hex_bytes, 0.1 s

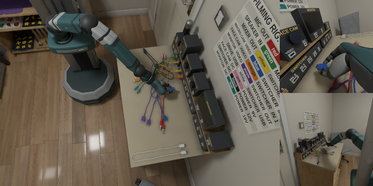R 229 930 411, 82 55 18, 22 0 -98, 7, tips 15 30 124, 16 61 125, 7 44 63. Base. Camera 996, 3 92 38, 100 -4 0

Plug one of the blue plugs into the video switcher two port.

8078058487FE7F07F8FFF800800800800800800800800800800800800
